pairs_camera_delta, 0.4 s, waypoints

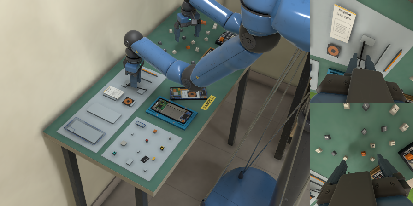R 153 -319 1958, 0 71 71, 92 -28 28, 94. L -83 -90 1775, 0 71 71, 35 -66 66, 26. Base. Camera 2128, 0 -71 -71

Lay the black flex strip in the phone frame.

L: position x=+0 y=+6 z=+7 rotation rx=+0.0 ry=+0.4 rz=+0.3 grip=-12 | base forward=+0 left=+0 turn_left=+0.0
